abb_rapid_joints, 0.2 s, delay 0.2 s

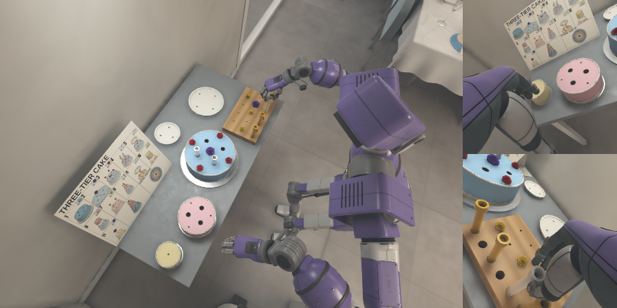R joints -7 48 31 124 61 -65 -8, 361 -378 875, 0 0 -100, 96 26 0, 25, tips 15 26 124, 23 65 126, 7 66 126, -10 40 66. L joints -36 74 58 139 59 -64 40, 371 341 982, 0 0 -100, -100 0 0, 96, tips 15 12 123, 21 -106 124, 4 -106 125, -13 -107 122. Torso joints 442. Base. Camera 464 466 1901, 1 -44 -90, -98 -20 8
T_ROB_R: MoveAbsJ [-7.1,48.1,30.6,123.9,60.9,-65.3,-8.0], vmax, fine, tool0;
T_ROB_R: g_MoveTo 24.5;
T_ROB_R: Set_thumb [14.9,25.9,124.3];
T_ROB_R: Set_index [23.4,64.9,126.1];
T_ROB_R: Set_middle [6.7,65.9,125.6];
T_ROB_R: Set_ring [-9.8,40.1,66.1];
T_ROB_L: MoveAbsJ [-35.7,74.2,57.7,139.3,59.3,-63.8,40.2], vmax, fine, tool0;
T_ROB_L: g_MoveTo 96.0;
T_ROB_L: Set_thumb [15.0,12.0,123.1];
T_ROB_L: Set_index [21.1,-105.7,124.2];
T_ROB_L: Set_middle [4.0,-106.2,125.3];
T_ROB_L: Set_ring [-12.6,-106.9,121.5];
Set_torso [442.4];
Set_base [0.0,0.0,0.0];

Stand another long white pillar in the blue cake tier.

T_ROB_R: MoveAbsJ [-7.2,48.8,31.9,124.9,61.8,-66.5,-7.2], vmax, fine, tool0;
T_ROB_R: g_MoveTo 3.1;
T_ROB_R: Set_thumb [15.6,35.1,123.1];
T_ROB_R: Set_index [22.7,55.3,124.3];
T_ROB_R: Set_middle [5.8,58.1,124.2];
T_ROB_R: Set_ring [-9.8,40.1,65.5];
